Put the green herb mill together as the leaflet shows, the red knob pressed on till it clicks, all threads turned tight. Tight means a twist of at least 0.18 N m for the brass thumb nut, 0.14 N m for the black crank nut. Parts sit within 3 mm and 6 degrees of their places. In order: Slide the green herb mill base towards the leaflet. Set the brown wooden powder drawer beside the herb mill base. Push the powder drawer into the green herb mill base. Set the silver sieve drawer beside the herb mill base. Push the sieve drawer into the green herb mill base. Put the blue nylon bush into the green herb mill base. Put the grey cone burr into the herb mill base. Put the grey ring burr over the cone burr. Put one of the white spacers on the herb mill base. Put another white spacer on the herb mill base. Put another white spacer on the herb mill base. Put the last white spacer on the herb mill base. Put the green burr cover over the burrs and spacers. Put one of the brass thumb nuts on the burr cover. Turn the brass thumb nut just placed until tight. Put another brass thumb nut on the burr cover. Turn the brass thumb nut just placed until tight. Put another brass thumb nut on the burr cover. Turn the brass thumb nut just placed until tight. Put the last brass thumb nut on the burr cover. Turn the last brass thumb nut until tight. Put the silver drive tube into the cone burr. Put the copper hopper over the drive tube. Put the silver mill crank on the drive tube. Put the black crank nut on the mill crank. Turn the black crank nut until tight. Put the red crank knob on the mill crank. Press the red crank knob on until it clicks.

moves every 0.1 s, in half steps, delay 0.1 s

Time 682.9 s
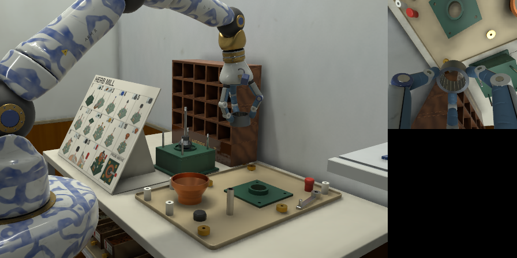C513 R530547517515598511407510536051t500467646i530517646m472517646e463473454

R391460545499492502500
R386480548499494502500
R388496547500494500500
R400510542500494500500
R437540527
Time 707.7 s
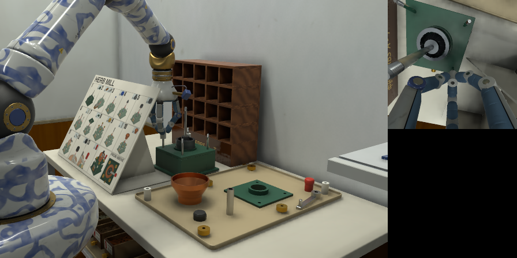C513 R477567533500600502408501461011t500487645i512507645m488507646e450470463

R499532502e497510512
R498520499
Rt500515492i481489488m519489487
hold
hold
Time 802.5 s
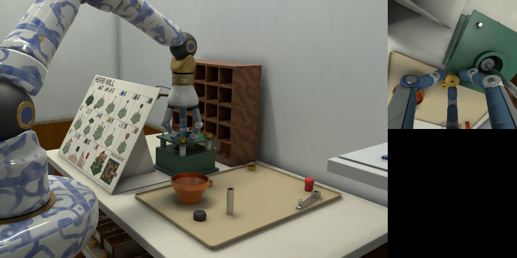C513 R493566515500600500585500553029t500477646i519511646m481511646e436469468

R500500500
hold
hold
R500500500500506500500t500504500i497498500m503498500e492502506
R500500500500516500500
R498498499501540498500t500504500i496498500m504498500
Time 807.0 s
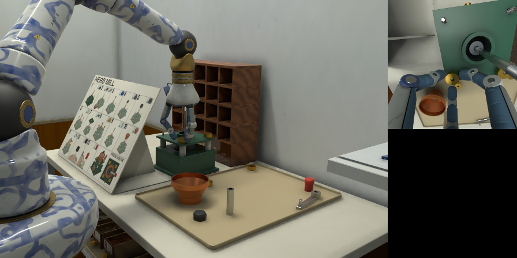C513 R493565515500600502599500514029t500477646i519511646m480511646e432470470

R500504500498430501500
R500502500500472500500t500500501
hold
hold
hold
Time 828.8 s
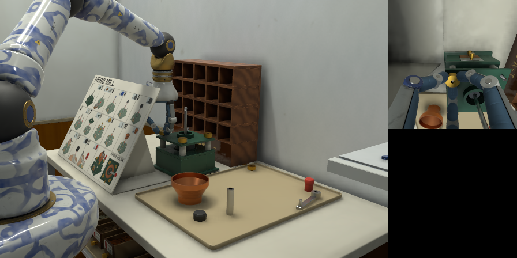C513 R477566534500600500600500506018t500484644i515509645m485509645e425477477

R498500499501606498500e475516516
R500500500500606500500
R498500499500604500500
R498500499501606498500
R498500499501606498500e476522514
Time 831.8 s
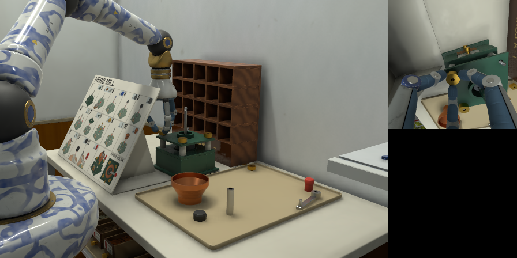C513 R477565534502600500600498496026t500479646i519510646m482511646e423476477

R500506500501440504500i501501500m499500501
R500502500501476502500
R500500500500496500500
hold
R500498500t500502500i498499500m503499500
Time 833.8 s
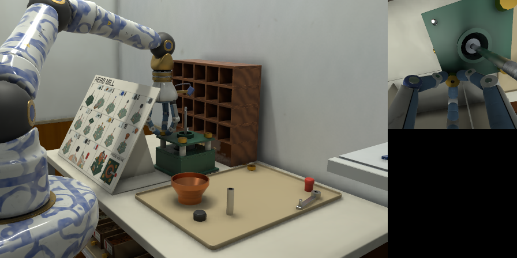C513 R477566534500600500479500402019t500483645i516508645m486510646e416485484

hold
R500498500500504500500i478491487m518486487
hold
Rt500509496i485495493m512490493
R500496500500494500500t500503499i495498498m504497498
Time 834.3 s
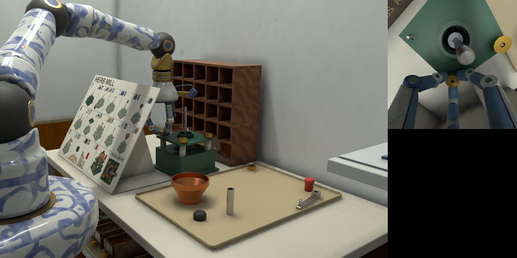C513 R477566534500600500448500414019t500483645i516508645m486510645e414488485

R500496500500486500500t500499500i501500500m500501500
R500496500500464500500t500499500i501500500m499501500
R500496500500442500500t500499500i501500500
R500494500499420498500
R498492499497404497500t500500499i500499499
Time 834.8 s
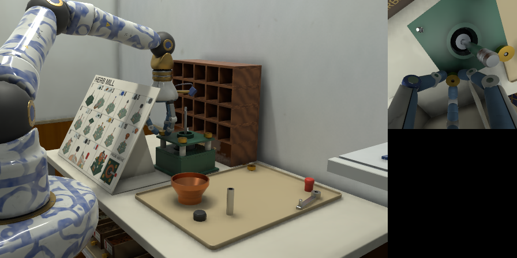C513 R477566534500600500470500405024t500480646i519509646m483511646e415486484

R498492499497398497500m501500499e506480487
R500492500497398497500e506480487
R500494500498396499500t500501500e512480487
R500498500498396501500m499500500
R500500500496396501500t500498501i501502501m497501501
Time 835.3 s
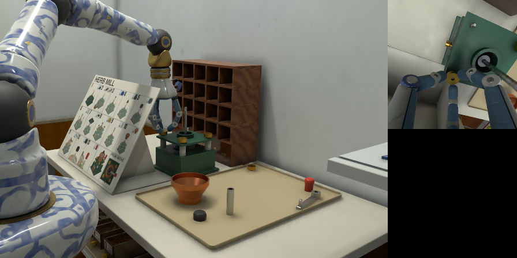C513 R477564534504600500556498417023t500481645i518508645m484511645e417481481

R501500498496398501500
R500502500497398503500t500497502i501502501m497500501
R501506498497396505500t500498501
R500508500498396506500i501501500
R500510500500404506500t500499500e525494492
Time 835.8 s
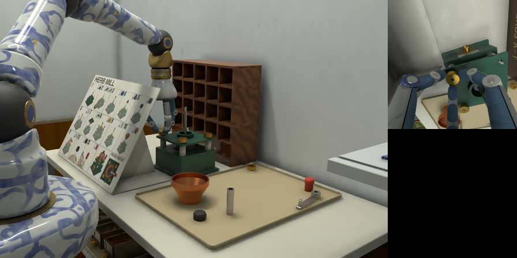C513 R477565534502600500600498496028t500478646i519510646m481511646e424476477

R500506500501438504500
hold
R500498500500496500500
hold
R501500498500502500500t500502500i498500500m502499500
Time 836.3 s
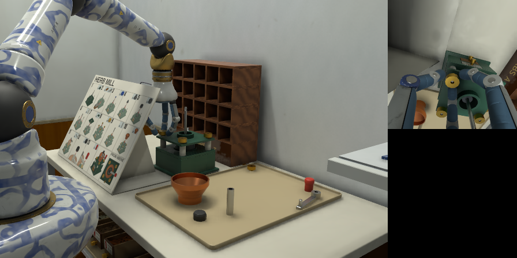C513 R477566534500600500591500541029t500477646i520511646m480511647e427475476

R501500498500506500500t500505500i496499500m504498500
R500500500500516500500
R500500500500540500500t500504500i496498500m503498500
R500500500500566500500t500503499i497498499m505497498
R500500500500592500500t500508496i490494495m512492494
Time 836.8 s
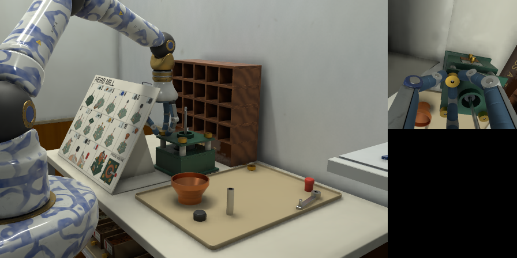C513 R477566534500600500596500528023t500481647i517510646m483511647e427476476

R500500500501612498500t500513494i484492491m517489490
R500500500501620498500t500514492i481491489m519487488e473520517
R500498500500622500500t500515492i480490488m520486487
R500498500500622500500t500516491i479490487m521486486
R500498500501624498500t500515492
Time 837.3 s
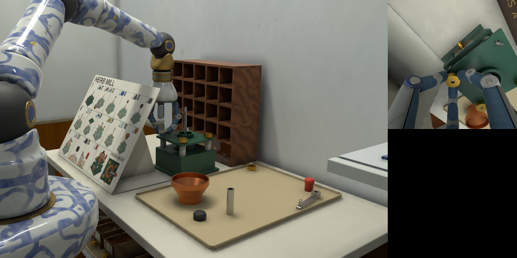C513 R477566534500600500578500437020t500483646i516509646m484510646e421480480

R500498500501624498500i479490488e474522518
R500498500501624498500
R500498500501622498500
R498496499500614500500
R498498499500574500500
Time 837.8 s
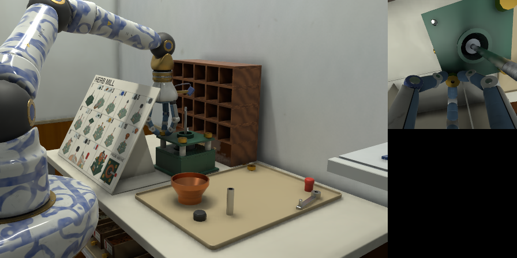C513 R477567534500600500479500402020t500483645i515509645m484509646e416485484

hold
hold
R500496500500500500500
hold
hold
R498498499500494500500t500510495i487493493m513491492
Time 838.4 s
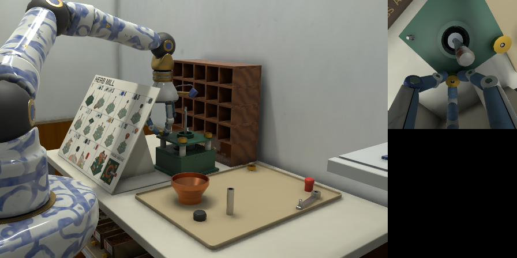C513 R477567534500600500448500415020t500483646i516509645m485509646e415487485

R498496499500484500500t500503499i495498498m505497498
R498496499500462500500t500499500i501500500m500501500e501496498
R500496500500440500500t500499500i501500500m499501500
R500494500499420498500t500499500i501500500m499502500
R500490500499404498500t500499500
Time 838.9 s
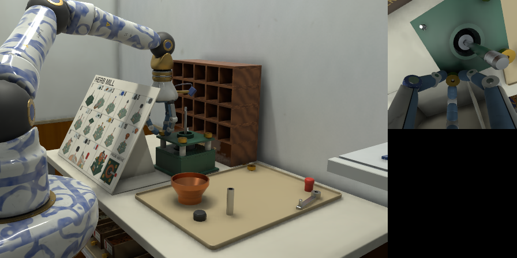C513 R477566534500600500478500403024t500480646i517511646m483510646e415486484

R498490499497398497500i501500499
R501492498497398497500e506480485
R500496500497396497500t500499500m499500500e510482486
R500498500496396499500t500498500i501500501m498501500
R500498500496396501500
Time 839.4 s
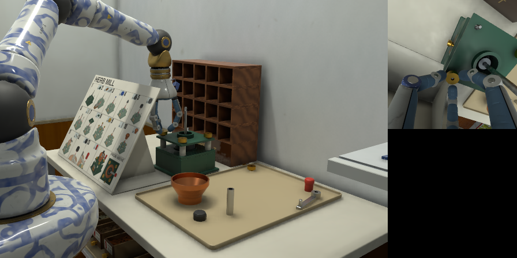C513 R477564534504600500564497423026t500479646i518511645m482511646e417480481

R501500498497396503500i501500501
R500504500497398503500e522488489
R500506500497398505500t500499500
R500508500498398506500
R502508499498404506500
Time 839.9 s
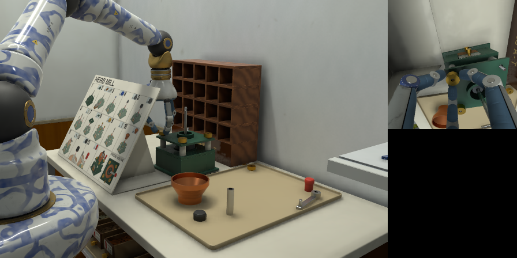C513 R477565534502600500600498505029t500477646i519511646m481512646e423476477

R501506498499438504500
R500502500
R500500500500496500500
hold
Rt500502500i498499500m502498500
R500500500502506501500t500504500i496498500m504497500
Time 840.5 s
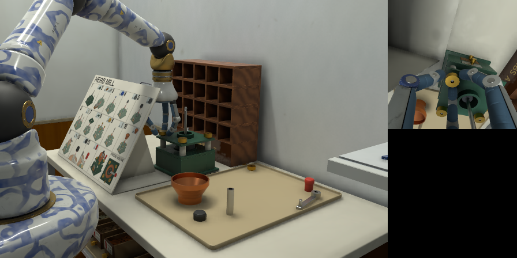C513 R477566534500600500591500541029t500477646i519511646m481512646e428475476

R500500500502516501500i496498500
R500498500500540500500t500504500m501500500
R498500499500566500500t500503499i495497498m505497498e480510511
R500500500500594500500t500509495i486493492m514491492
R500500500500612500500t500515492i479489487m521486487
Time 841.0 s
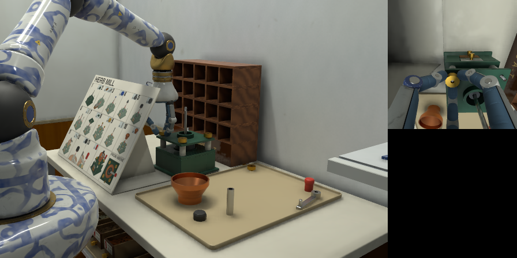C513 R477566534500600500600500506022t500481646i517509647m484511647e426476477

R500498500501620498500t500515492i478489486m522486486
R498498499501622498500m521487487
R500498500501622498500e473522517
R500498500500622500500t500514493i478490487m520486487
R500498500500622500500i478491487
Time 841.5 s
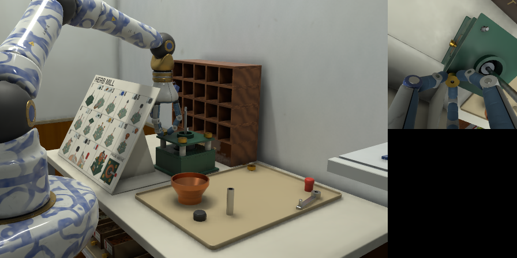C513 R477567534500600500553500415019t500483645i516508646m485510646e420481481

R500498500501624498500
R500496500501624498500e477526517
R498496499501614498500
R500498500500574500500
hold
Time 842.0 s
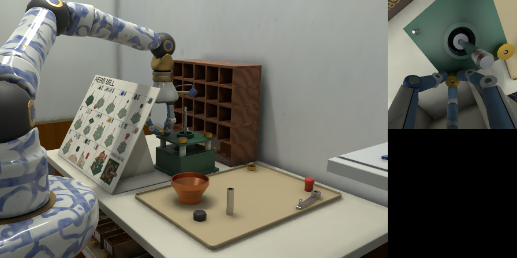C513 R477567534500600500453500412019t500482645i516508646m485509646e415487485

R500498500500504500500
hold
Rt500511495i483493491m515489491
R500496500500494500500t500504498i494498497m505496497
R500496500500486500500t500499500i501500500m500501500
R498496499500464500500t500499500i501500500m499501500
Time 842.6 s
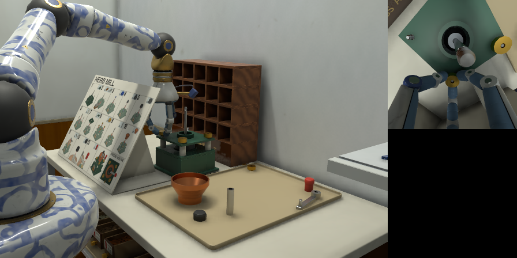C513 R477567534500600500450500414020t500482645i516508646m484509646e414487485

R498496499501442498500t500498500i501500500m499501500
R500494500499420498500
R500492500497404497500
R498492499497398497500e506480487
R499492498497396497500t500501500e506480487
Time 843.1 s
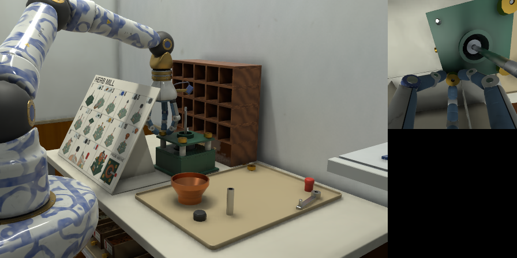C513 R477565534502600500504499400025t500480645i518509646m483511646e416483483

R500494500496396499500e512480487
R500498500496396501500t500499500i501501500m499500500
R500500500498398501500t500498501i501502500m498501500
R501500498498398501500t500498501i502502500
R501502498497398503500t500498501e522488489
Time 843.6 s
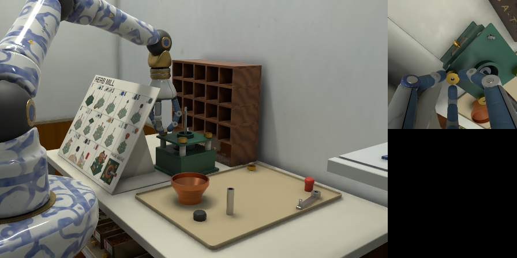C513 R477565534504600500583497444026t500479646i519510646m482511646e420478479

R500506500497396505500
R500508500498396506500m499500500
R502508501498404506500
R500506500499438504500
R500502500
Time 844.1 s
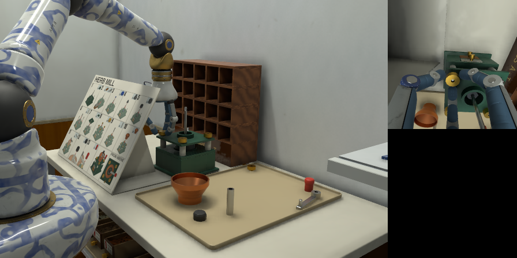C513 R477566534500600500595499531030t500477646i520511646m480512646e427475476

hold
R500498500500500500500
R500500500t500503500i498499500m502499500
R500500500500506500500t500505500i496498500m504498500
R500500500500516500500t500505500
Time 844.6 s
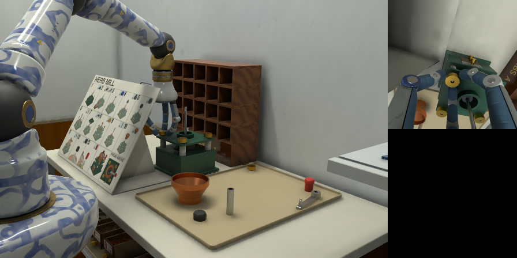C513 R477566534500600500591500541027t500479647i519511646m481511646e428475476

R500500500500540500500i496498500m504498500
R500500500500566500500t500505497i494497497m507496497
R500500500501592498500t500511494i487493493m513491492e476514512
R500500500501612498500t500516491i481490488m519487487
R501498498501620498500t500517491i479489487m520487487
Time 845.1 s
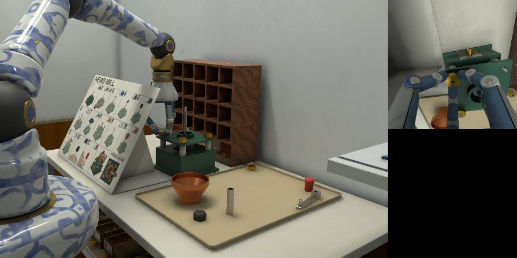C513 R477567534500600500599500487020t500482646i516509646m484510646e425477477

R501498498502622501500t500516492
R501498498501624498500e474520518
R501498498501622498500
R500498500501624498500
R501498498500624500500
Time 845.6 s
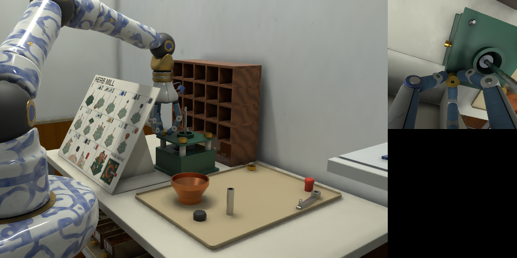C513 R477567534500600500533500406019t500483646i516508645m485510645e419482481

R501498498500622500500e479528517
R501498498501614498500
R501498498501574498500
R501496498500530500500
hold
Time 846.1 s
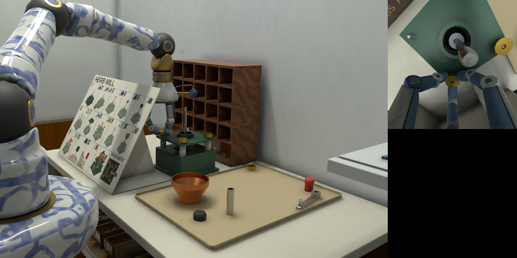C513 R477567534500600500449500414019t500483646i516508645m485509645e414487485

hold
R499498498500494500500t500512494i485492491m515490491
R498498499500486500500t500504499i495497498m505497498
R500496500498464499500t500499500i501500500m500501500
R500494500498440499500t500499500i501500500m499501500
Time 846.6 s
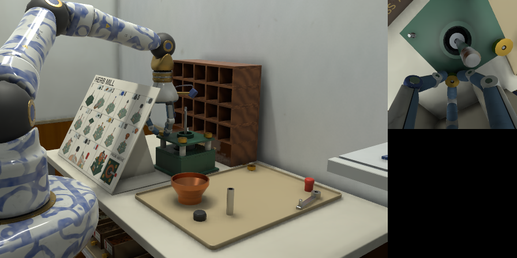C513 R477567534500600500455500411021t500481646i516509646m483509646e414487485

R498492499499420498500t500499500i502501500m499501500
R498492499499406498500
R498492499499398498500t500500499m500501499e506480487
R500492500497396497500t500500499
R500494500496396499500
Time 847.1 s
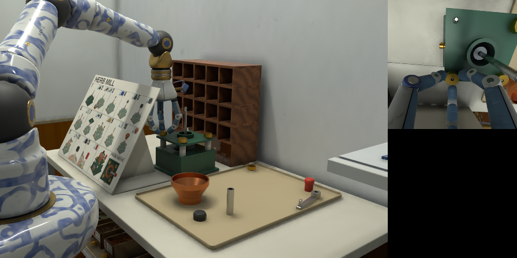C513 R477565534503600500531499405025t500480646i518510646m482510645e416482482

R500498500496396501500t500499500m499501501
R500500500498396501500t500498501i501501500
R500500500498396501500t500498501m498501501
R501502498497398503500i501501501e520488489
R500506500497398503500t500499500
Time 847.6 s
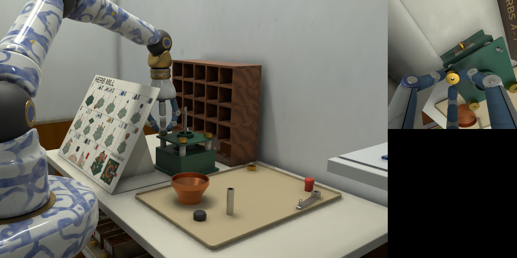C513 R477565534503600500595497469028t500478646i519511646m481511646e421477478

R500510500498396506500t500499500
R500508500498402506500
R502504501499438504500
hold
hold
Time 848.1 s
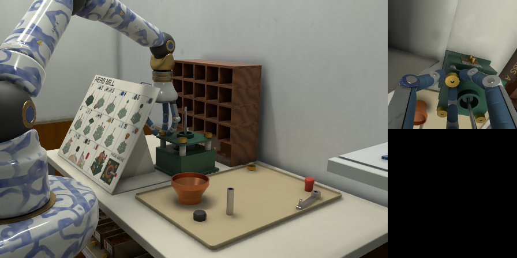C513 R477566534500600500591500541029t500477646i520511647m480512646e428475476

hold
R501500498500506500500t500505500i495497500m504498500
R500500500500516500500
R500500500500540500500t500505500m504498500
R500500500500566500500t500502499i496498498m503498499
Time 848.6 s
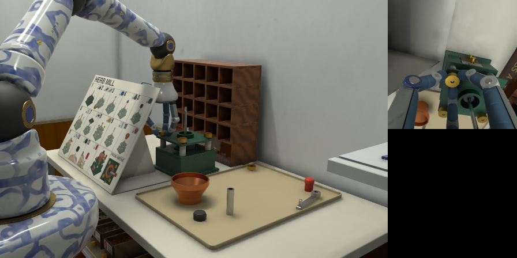C513 R477566534500600500594500533023t500481647i517510647m483511647e428475476

R501500498500592500500t500508496i488494493m510493494e476514514
R501500498501612498500t500514493i480490488m518488489
R500500500501620498500t500517491i477489486m520487487
R499498498501622498500
R500498500501622498500
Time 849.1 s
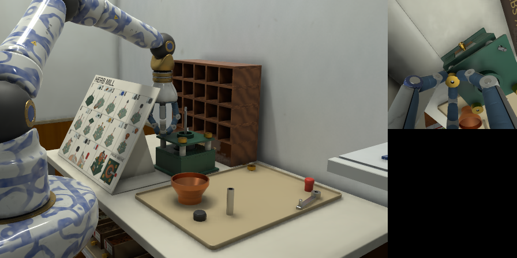C513 R477567534500600500584500446019t500483646i516508646m485510645e422479479

R501498498501624498500t500515492m519487488
R501498498500624500500e477524517
R500498500500624500500
R498496499501622498500
R498496499501614498500
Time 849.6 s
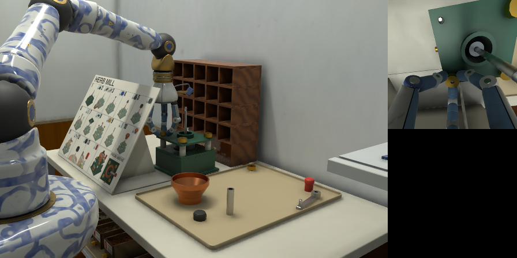C513 R477567534500600500489500401019t500483645i515508646m485510645e417485483

R500498500501574498500
hold
R500496500500504500500
hold
Rt500512494i482493490m514490491
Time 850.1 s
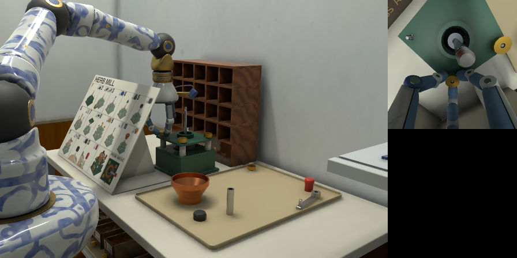C513 R477567534500600500448500414019t500483645i516508646m485510645e415487485

R498498499500494500500t500504498i494497497m505496497
R498498499500486500500t500499500i501500500m499500500
R498496499500464500500t500499500i501500500m499501500e501496498
R500496500500442500500t500499500i501501500m499501500
R500494500499418498500t500499500m499501500
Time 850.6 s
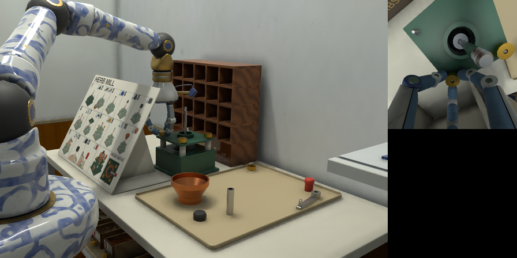C513 R477567534500600500465500406024t500480646i518509647m483510646e415487485

R500492500499404498500
R498490499497398497500i500499499
R498492499497398497500e508480486
R498494499496398499500e510482486
R501498498496396501500t500499500i502501500
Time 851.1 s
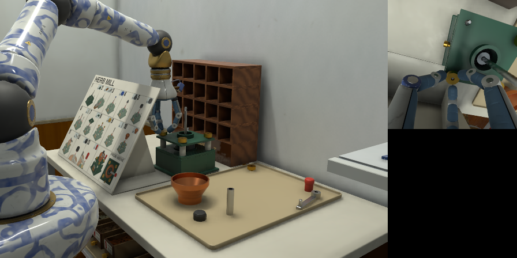C513 R477565534504600500548498413025t500480646i518509646m482511646e417481481

R502498499498396501500t500498500i502502500m499500500
R500500500498396501500i502502501
R500504500497396503500m498500501e522488489
R500506500497398503500t500499501
R502508499498398506500
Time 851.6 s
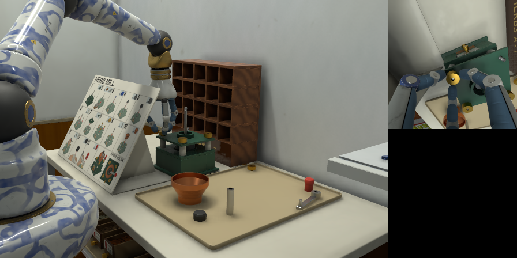C513 R477565534503600500599497487029t500478646i520511647m481511646e422477477

R501508498498404506500
R500506500499438504500
R500502500499476502500
R500500500
hold
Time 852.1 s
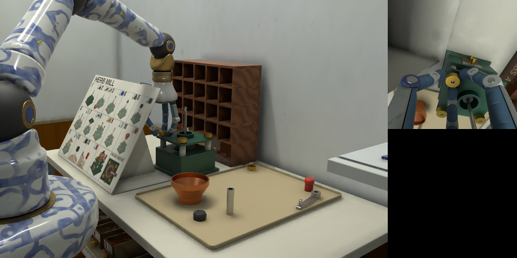C513 R477567534500600500591500541030t500477647i520511647m480511647e428475476

R500500500500502500500t500504500i497499500m503499500
R500500500500506500500t500506500i495498500m505498500
R500500500500516500500i495498500m505498500
R500500500500540500500t500504498i496498498m505497498
R500500500501566498500t500509495i488493493m512492493
R500500500501594498500t500515492i481490489m519488488e476514514
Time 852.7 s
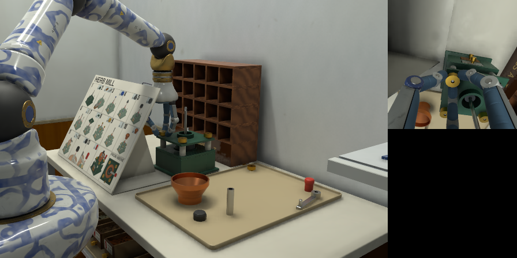C513 R477567534500600500596500528023t500481647i517510647m483510647e427476476

R500498500500612500500t500516492i480489488m520488487
R500498500500620500500t500517491i479489487m521487487
R500496500501622498500i479488487
R501496498501624498500e471520517
R501498498501622498500
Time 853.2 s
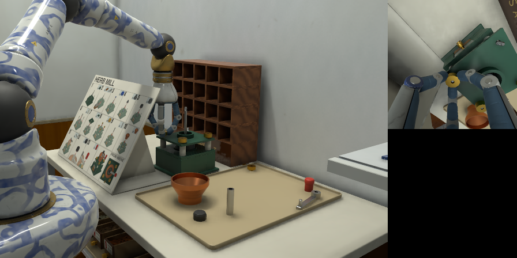C513 R477567534500600500578500437019t500483646i516509646m485509646e422480480

R501496498501624498500
R501496498501622498500
R501498498501622498500
R501496498501614498500
R501496498500574500500
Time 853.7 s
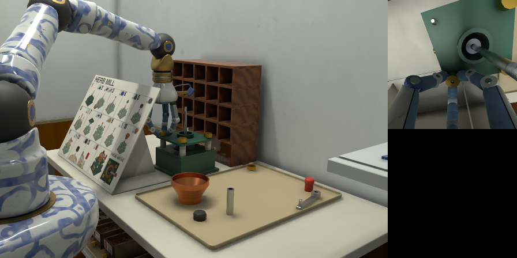C513 R477567534500600500479500402019t500483646i516508646m485509646e416485484

R501496498500530500500e494510507
hold
hold
R501496498500492500500t500513494i484492491m516490491
R501496498500484500500t500504498i494497497m506496497
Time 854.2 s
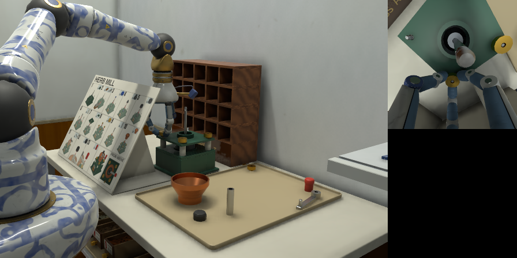C513 R477567534500600500448500415019t500483646i516508646m485509646e414488485

R501496498500464500500t500499500i501500500m500501500
R498494499498442499500t500499500m500501500
R498492499499420498500t500499500i502500500m500502500
R498492499499404498500t500499500i502501500m499501500
R498492499499398498500t500499499m499501499e506480485
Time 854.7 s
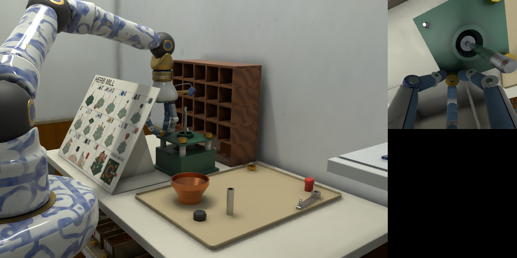C513 R477566534501600500486500401024t500480646i517510646m483510647e416485483

R500492500497398497500
R500494500496396499500m499501500
R500498500496396499500t500499500i501500500
R500500500496396501500t500499501m499501501
R500500500496396501500t500499501i501501500
